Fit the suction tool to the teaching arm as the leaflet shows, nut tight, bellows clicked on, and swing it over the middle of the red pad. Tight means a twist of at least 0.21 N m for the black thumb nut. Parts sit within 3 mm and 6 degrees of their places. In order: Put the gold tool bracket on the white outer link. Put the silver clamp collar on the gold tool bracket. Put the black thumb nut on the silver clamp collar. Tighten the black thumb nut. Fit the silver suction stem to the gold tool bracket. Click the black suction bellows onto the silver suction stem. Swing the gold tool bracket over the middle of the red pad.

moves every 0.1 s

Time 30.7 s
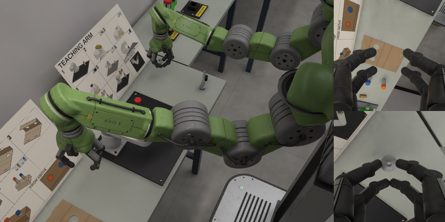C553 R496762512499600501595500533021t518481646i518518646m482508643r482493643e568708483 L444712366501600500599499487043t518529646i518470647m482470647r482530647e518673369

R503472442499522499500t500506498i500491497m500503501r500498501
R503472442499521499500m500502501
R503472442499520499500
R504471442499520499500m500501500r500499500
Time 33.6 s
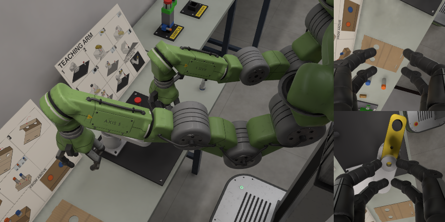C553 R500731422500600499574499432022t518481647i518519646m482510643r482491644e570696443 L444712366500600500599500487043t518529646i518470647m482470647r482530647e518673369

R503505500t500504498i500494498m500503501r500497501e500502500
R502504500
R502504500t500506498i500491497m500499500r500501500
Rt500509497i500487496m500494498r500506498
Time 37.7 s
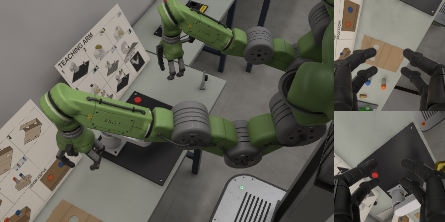C553 R506726470500600499544499410037t518473646i518527647m482526646r482474647e578692464 L444712366500600500599500487043t518529646i518470647m482471647r482529647e518673369

R519501560501515500500
R522501559500515500500
R526500558500515499500
R528500556501514499500
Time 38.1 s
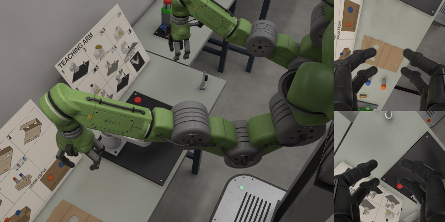C553 R514727495499600499524499403037t518473646i518527647m482526646r482474647e584692473 L444712366500600500599500487043t518529646i518470647m482471647r482529647e518673369

R529501555501515500500
R529501554501515500500
R530501555500515499500
R529501556500515499500e506497523
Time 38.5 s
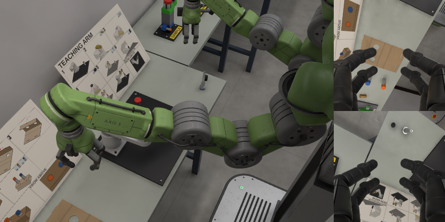C553 R526727518499600499502499400037t518473646i518527647m482526646r482474647e589693482 L444712366500600500599500487043t518529646i518470647m482471647r482529647e518673369

R526502556501514500500e504498524
R519502557501513500500e497498528
R511503556501512500500e492497532
R502501546501508500500
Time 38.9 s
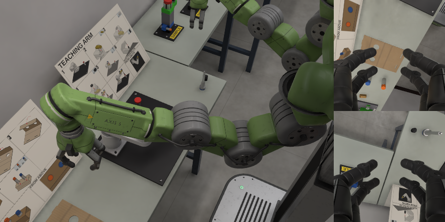C553 R533728542500600499482499402037t518473646i518527647m482526646r482474647e588691494 L444712366500600500599500487043t518529646i518470647m482471647r482529647e517673369

R497501532501504500500
R497500516501502501500
hold
hold
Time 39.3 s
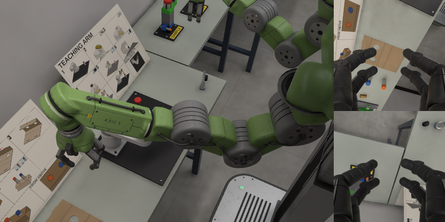C553 R532729551500600499478499402037t518473646i518527647m482526646r482474647e586690500 L444712367500600500599500487043t518529646i518470647m482471647r482529647e518673369

hold
hold
hold
R500501500
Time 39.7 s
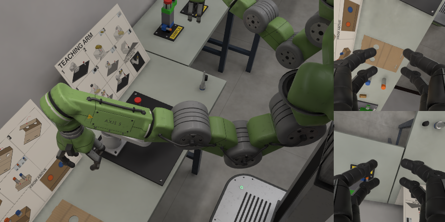C553 R532729550499600499478499402037t518473646i518527647m482526646r482474647e586690500 L444712366500600500599500487043t518529646i518470647m482471647r482529647e518673369

R500501500
hold
R501499499
hold
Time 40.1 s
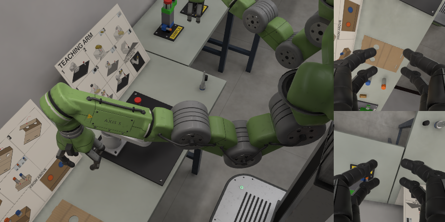C553 R532729550499600499478499402037t518473646i518527647m482526646r482474647e586691500 L444712366500600500599500487043t518529646i518470647m482471647r482529647e518673369

hold
B503502500
B509508500
B519516500
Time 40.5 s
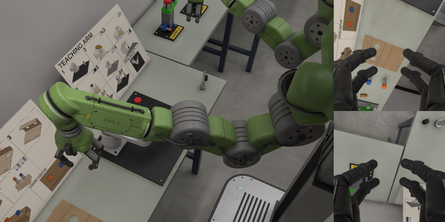C553 R530729550499600499478499402037t518473646i518527647m482526646r482474647e584691499 L442711366500600500599500487043t518529646i518470647m482471647r482529647e516673368

B529525500
B538532500
B543538500
B547541501
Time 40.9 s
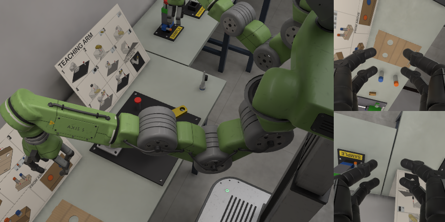C553 R508730545499600499478499402037t518473646i518527647m482526646r482474647e565691495 L420712361501600500599499487043t518529646i518470647m482471647r482529647e497673364

B548542501
B546539500
B541536500
B535531500
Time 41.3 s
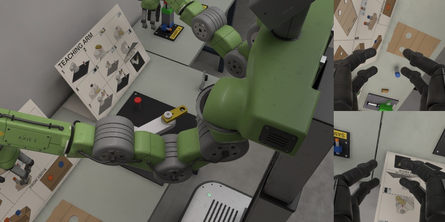C553 R483729539499600500479500402037t518473646i518527647m482526646r482474647e540691489 L396712354501600500599499487043t518529646i518470647m482471647r482529647e473673358

B527524500
B518515500
hold
hold
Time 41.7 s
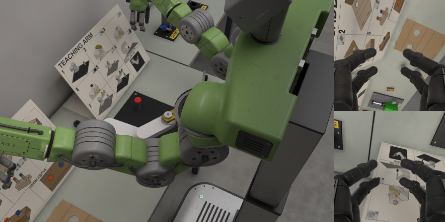C553 R475729537500600500479500402037t518473646i518527647m482526646r482474647e530691486 L387712352501600500599499487043t518529646i518470647m482471647r482529647e462673355

hold
hold
hold
hold
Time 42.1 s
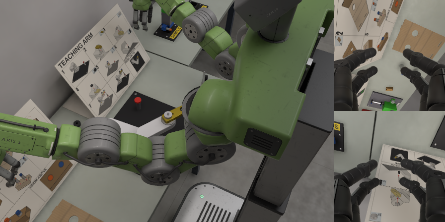C553 R477729537499600499478499402037t518473646i518527647m482526646r482474647e530691487 L390711353500600500599500487043t518529646i518470647m482471647r482529647e462673355

hold
hold
hold
hold
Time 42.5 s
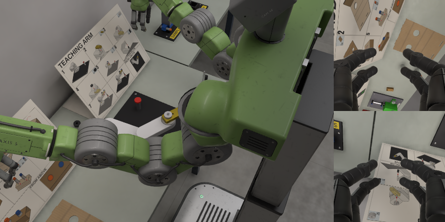C553 R476729537499600500479499402037t518473646i518527647m482526646r482474647e530691486 L388712353500600500599500487043t518529646i518470647m482471647r482529647e462673355

hold
Re498499501 L506502513500510500500e501508507
L511505527500521500500
L517508543501532500500
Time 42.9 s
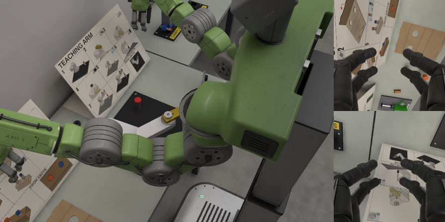C553 R476729537499600499479499402037t518473646i518527647m482526646r482474647e530690486 L391713360500600500595500468043t518529646i518470647m482471647r482529647e464676358

L522508552501539500500
L525510555501543500500
L525510555501544500500
L525511551501544499500
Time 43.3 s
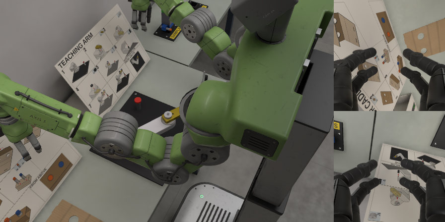C553 R476729537499600499478499402037t518473646i518527647m482526646r482474647e530690486 L401717383500600501558501419043t518529646i518470647m482471647r482529647e471682367

L525511547501544499500
L525512544501544500500
L526512542501544500500
L525511539501544500500
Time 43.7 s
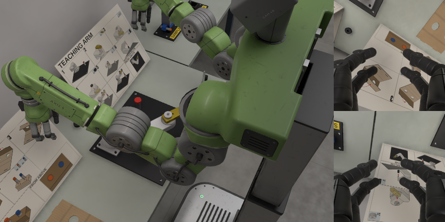C553 R476729537499600499479499402037t518473646i518527647m482526646r482474647e530690486 L411723402500600501497501400043t518529646i518470647m482471647r482529647e478687375

L524511536502544500500
L521512534502544500500
L519512531502544500500
L516512529502544500500e505506512
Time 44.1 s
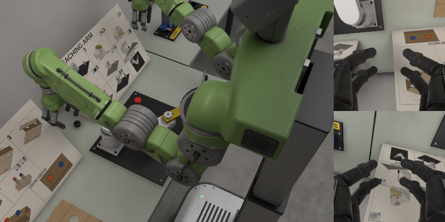C553 R476729537499600499479499402037t518473646i518527647m482526646r482474647e530690486 L419728416502600503438503422043t518529646i518470647m482471647r482529647e482693380

L513513528502544500500e503502512
L509513527502544501500e502502512
L507513526502544502500e500504512
L504512525502544502500
